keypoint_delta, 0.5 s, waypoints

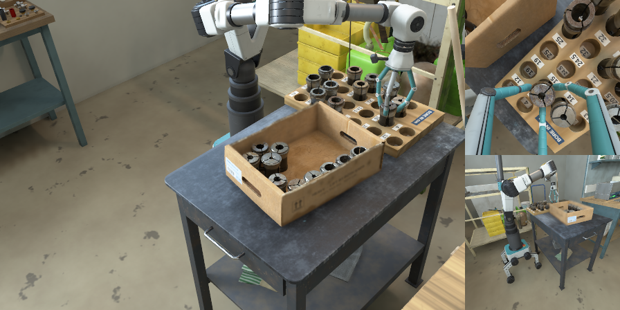R 441 905 1328, -11 99 -10, 50 14 85, 48, tips 0 -33 199, 27 15 199, -24 14 199. Base. Camera 1771, -5 62 78, 100 8 0

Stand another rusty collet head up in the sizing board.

R480441484496499493503501509t500496500i505502500m495503500 B500500500
